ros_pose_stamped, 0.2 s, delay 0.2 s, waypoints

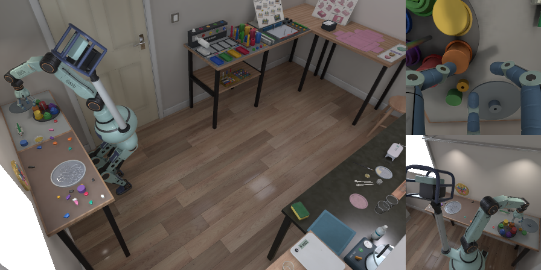R 369 -318 89, 0 0 -100, 84 -54 0, 56, tips 0 -36 147, 31 18 147, -31 18 147. Base. Camera 294 1712 1411, -42 -56 -71, -80 59 1
pose: {position: {x: 0.3692, y: -0.3177, z: 0.0886}, orientation: {x: 0.878, y: 0.478, z: -0.002, w: 0.000}}
gripper: {position: 0.0563}
thumb: {thumb_x: 0.0000, thumb_y: -0.0363, thumb_z: 0.1466}
index: {index_x: 0.0313, index_y: 0.0179, index_z: 0.1468}
middle: {middle_x: -0.0311, middle_y: 0.0184, middle_z: 0.1465}
base: {forward: 0.0000, left: 0.0000, turn_left: 0.000}

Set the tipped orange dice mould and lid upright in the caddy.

pose: {position: {x: 0.3709, y: -0.3189, z: 0.0833}, orientation: {x: 0.878, y: 0.478, z: -0.002, w: 0.000}}
gripper: {position: 0.0558}
thumb: {thumb_x: 0.0000, thumb_y: -0.0357, thumb_z: 0.1469}
index: {index_x: 0.0313, index_y: 0.0180, index_z: 0.1467}
middle: {middle_x: -0.0309, middle_y: 0.0183, middle_z: 0.1465}
base: {forward: 0.0006, left: -0.0001, turn_left: 0.001}
